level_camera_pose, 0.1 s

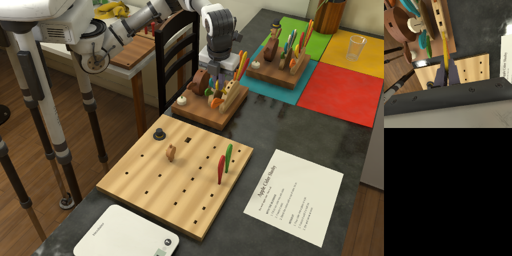R 94 662 908, 6 99 13, 88 0 -48, 5. Base. Camera 844, 1 68 73, 100 -2 0
R524665477506599513588500452005 B500500500

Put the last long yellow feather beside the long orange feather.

R524666478506599513588500452000
